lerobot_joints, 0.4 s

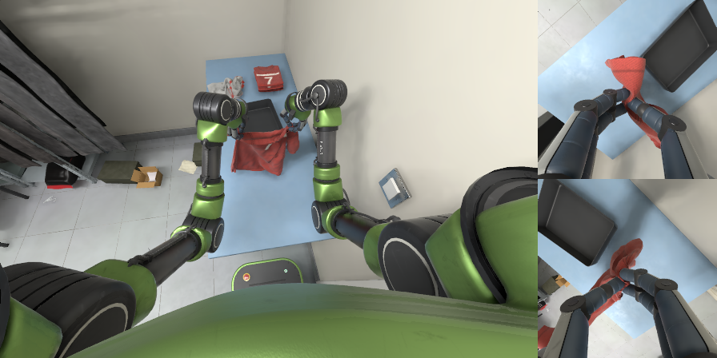R joints 0 21 117 -151 96 -37, 602 -172 1169, 21 0 -98, -66 -74 -14, 0, tips 0 -12 142, 12 -1 144, -12 -1 145. L joints -19 23 114 11 -88 159, 599 28 1169, 21 1 -98, 73 -67 15, 0, tips 0 8 145, 12 -5 147, -12 -5 147. Torso joints 744. Base. Head -8 62. Camera 99 -10 1731, 46 -7 -88, -14 -99 0
{"right_j1.pos": 0.4, "right_j2.pos": 20.8, "right_j3.pos": 117.3, "right_j4.pos": -151.0, "right_j5.pos": 96.1, "right_j6.pos": -37.3, "right_grip.pos": 0, "right_thumb_x.pos": 0.0, "right_thumb_y.pos": -12.3, "right_thumb_z.pos": 142.4, "right_index_x.pos": 11.5, "right_index_y.pos": -1.2, "right_index_z.pos": 144.0, "right_middle_x.pos": -11.5, "right_middle_y.pos": -1.1, "right_middle_z.pos": 144.8, "left_j1.pos": -19.5, "left_j2.pos": 22.8, "left_j3.pos": 113.9, "left_j4.pos": 11.0, "left_j5.pos": -88.4, "left_j6.pos": 158.7, "left_grip.pos": 0, "left_thumb_x.pos": 0.0, "left_thumb_y.pos": 7.8, "left_thumb_z.pos": 145.1, "left_index_x.pos": 11.5, "left_index_y.pos": -4.9, "left_index_z.pos": 146.9, "left_middle_x.pos": -11.5, "left_middle_y.pos": -4.9, "left_middle_z.pos": 146.6, "t1.pos": 744.2, "forward.pos": 0.0, "left.pos": 0.0, "turn_left.pos": 0.0, "pan.pos": -8.1, "tilt.pos": 62.0}

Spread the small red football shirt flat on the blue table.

{"right_j1.pos": 0.4, "right_j2.pos": 20.9, "right_j3.pos": 117.5, "right_j4.pos": -151.0, "right_j5.pos": 96.3, "right_j6.pos": -37.2, "right_grip.pos": 0, "right_thumb_x.pos": 0.0, "right_thumb_y.pos": 10.7, "right_thumb_z.pos": 129.5, "right_index_x.pos": 11.5, "right_index_y.pos": -18.3, "right_index_z.pos": 133.8, "right_middle_x.pos": -11.5, "right_middle_y.pos": -19.8, "right_middle_z.pos": 133.7, "left_j1.pos": -19.5, "left_j2.pos": 23.0, "left_j3.pos": 114.0, "left_j4.pos": 11.0, "left_j5.pos": -88.7, "left_j6.pos": 158.7, "left_grip.pos": 0, "left_thumb_x.pos": 0.0, "left_thumb_y.pos": -21.8, "left_thumb_z.pos": 126.0, "left_index_x.pos": 11.5, "left_index_y.pos": 19.3, "left_index_z.pos": 132.6, "left_middle_x.pos": -11.5, "left_middle_y.pos": 18.3, "left_middle_z.pos": 133.2, "t1.pos": 787.1, "forward.pos": 0.0, "left.pos": 0.0, "turn_left.pos": 0.0, "pan.pos": -8.1, "tilt.pos": 62.0}
